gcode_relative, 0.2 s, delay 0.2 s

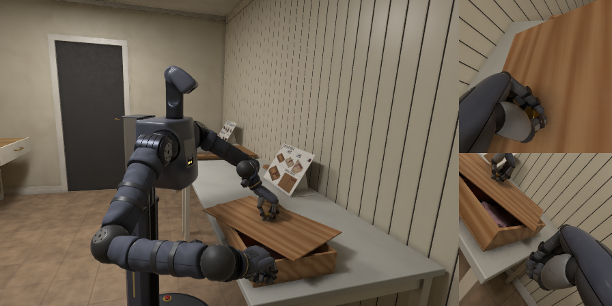R 458 -406 132, 20 35 -91, 45 80 41, 0, tips 15 42 124, 21 51 126, 4 49 125, -12 51 121, -28 53 109. L 454 8 114, 0 1 -100, -100 2 0, 4, tips 18 -36 123, 20 -52 124, 2 -59 125, -12 -53 122, -28 -54 109. Base. Camera 500 -1053 605, -19 96 -21, 98 21 4

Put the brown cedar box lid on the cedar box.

T2 G91 G1 X0.0 Y0.0 Z0.0 A0.0 B0.0 C0.0 S8.0
T2 M100 (thumb) 3.2 10.6 2.3
T2 M100 (index) 0.7 -5.1 1.1
T2 M100 (middle) -0.8 -6.1 1.1
T2 M100 (ring) -0.5 -4.0 0.8
T2 M100 (little) -0.1 -3.0 0.0
